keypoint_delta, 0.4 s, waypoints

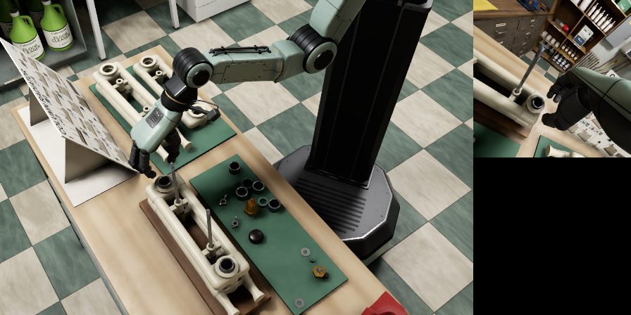R -185 973 730, 0 100 0, -82 0 -58, 39, tips 19 27 149, 31 85 150, 8 85 150, -14 49 73. Base. Camera 1126, 0 79 61, 100 0 0

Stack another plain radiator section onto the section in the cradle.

R471496574527499521476501481t500483500i500518500m500518500r500499506 B500500500
